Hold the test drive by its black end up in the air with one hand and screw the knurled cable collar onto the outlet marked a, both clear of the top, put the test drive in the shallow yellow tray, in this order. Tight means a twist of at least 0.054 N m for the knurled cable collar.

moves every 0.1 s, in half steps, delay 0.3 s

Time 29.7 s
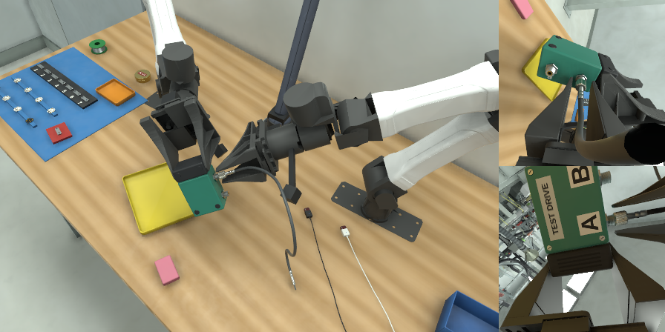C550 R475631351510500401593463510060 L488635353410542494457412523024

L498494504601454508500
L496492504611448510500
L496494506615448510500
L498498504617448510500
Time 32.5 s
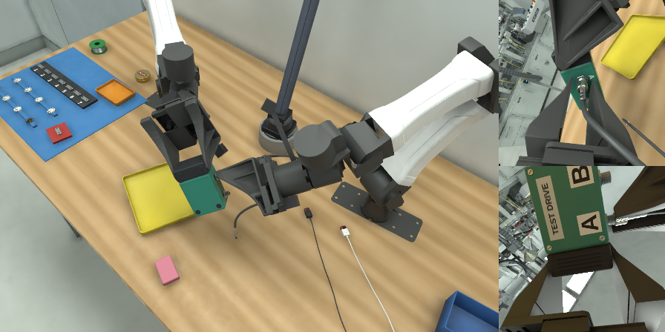C550 R475631351511500401592463510060 L488635354410543494531574560013

L498494504474512501500
L500496502432532498496
L500498504400550496500
L498498504388556494500
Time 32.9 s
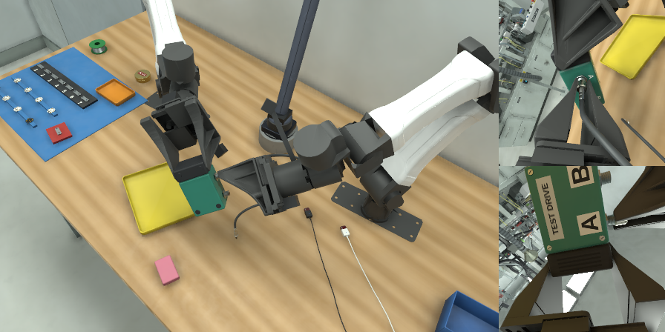C550 R475631351511500401592463510060 L488635353410543493532577555012

L498500502385556492500
L500500496385554492500
L500500496385554492500
L498500496381554493500
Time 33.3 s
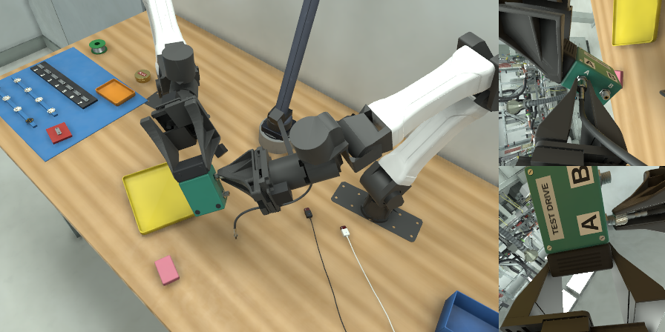C550 R475631351511500401593463510060 L488635354409542494542590487012

L498500496383552492500
L498500496381554493500
L498498496383552492500
L498496498386552494500
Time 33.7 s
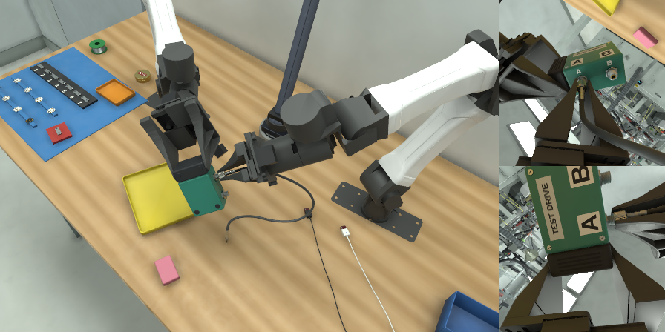C550 R475631351510500401593464510060 L488636354409542495522537410012

L498494500384554494500
L498494500384554494500
L498494502384554494500
L498494502384556494500
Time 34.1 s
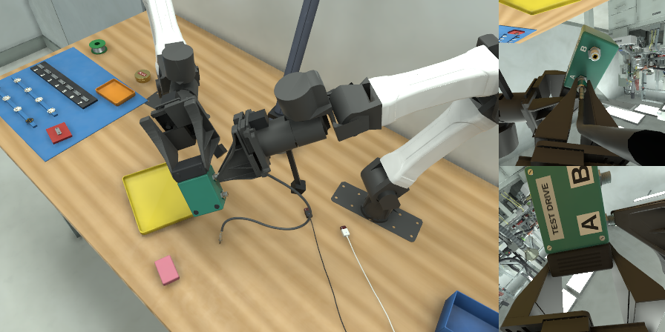C550 R475631351510500401593464509060 L488636353410542495486459410012

L498494504384556494500
L498492504384554494500
L498492504410544495512
L498494506450526499500
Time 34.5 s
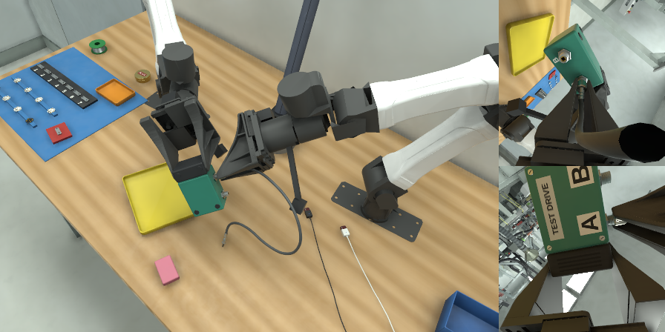C550 R475631351510500401593464510060 L488636352410542494461414467012

L498494506
hold
L500498502524490503508
L500498502566470506500
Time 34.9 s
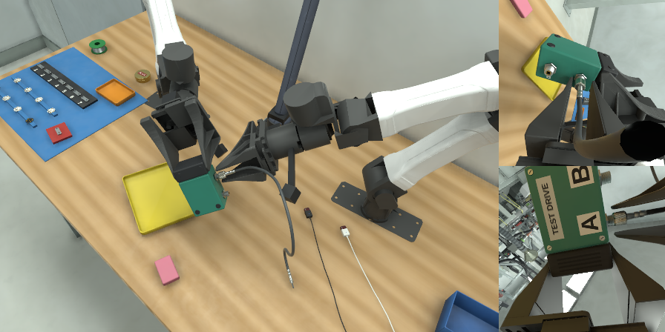C550 R475631351511500401593464510060 L488635353409542495458412523024

L498494500601454508500
L496492502613448510500
L496494504617448510500
L498496504615448508500
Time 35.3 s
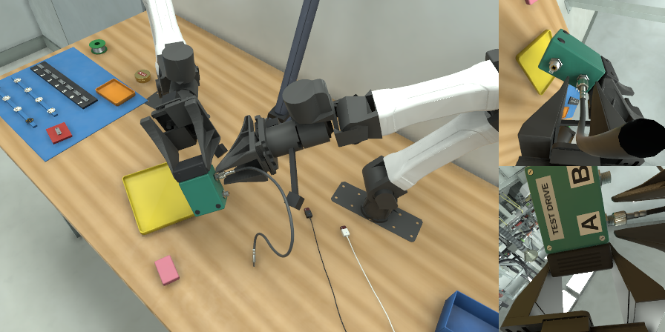C550 R475631351511500401593464510060 L488636353410542495458410491032

L498496502617446508500
L498496504615446508500
L498496502617446508500
L498494502617446510500
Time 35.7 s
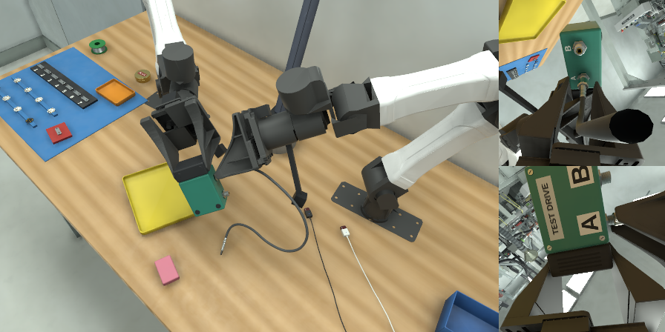C550 R475631351511500401593464510060 L488635353409542495480447417032

L498494502615448510500
L500494504615448510500
L500498502619446507500
L500502502617448508500
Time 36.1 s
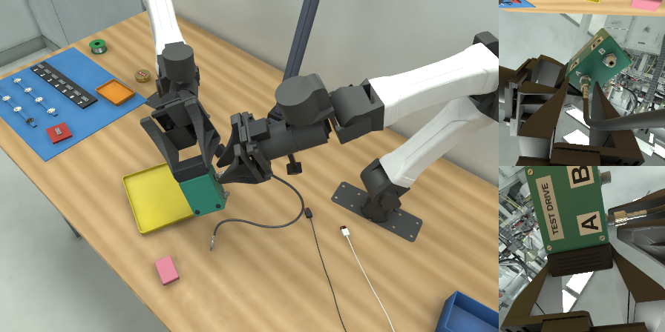C550 R475631351511500401593464510060 L488635354409542494517524404032

L500500502617448508500
L500500500617448508500
L500498500615448508492
L502498502617448508500
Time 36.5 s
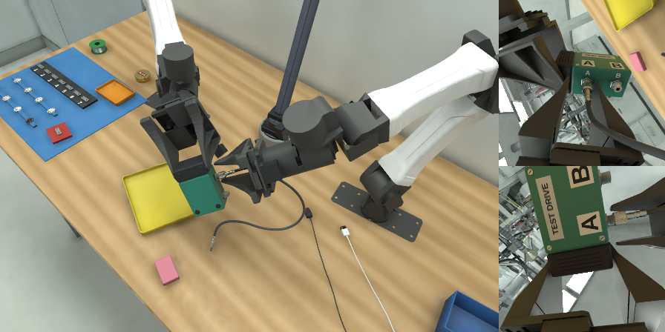C550 R475631351511500401593464510060 L487634354409542494541584464032

L502498504591460507500
L500496502548478505500
hold
hold
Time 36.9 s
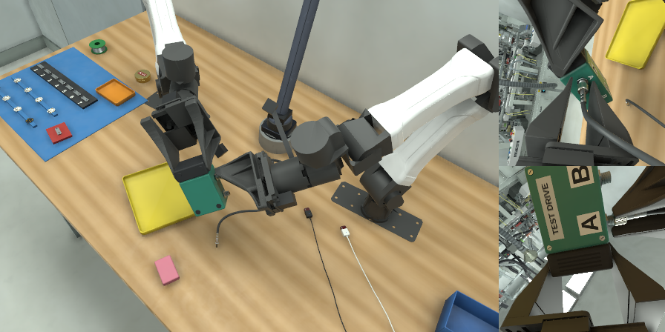C550 R476631351511500401593464510060 L487635354410543494533577554024

hold
hold
hold
hold
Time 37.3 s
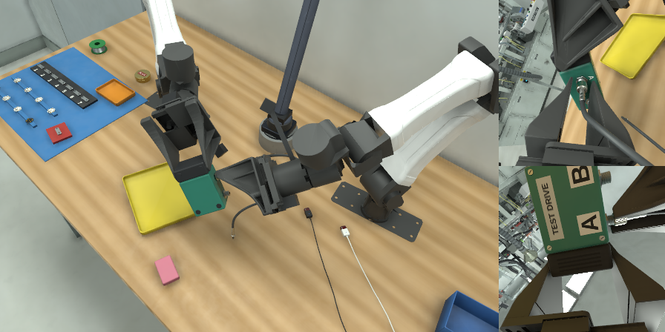C550 R476631351511500401593464510060 L487635354410543494531574560024

hold
L500492504500502504485
hold
L498492506
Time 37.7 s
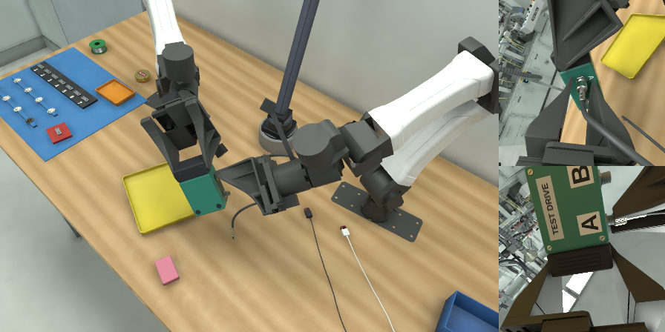C550 R476631351511500401593464510060 L487635354410543494531574560024

hold
L498492504476514501496
L498494504434534500500
L498498504400550496500
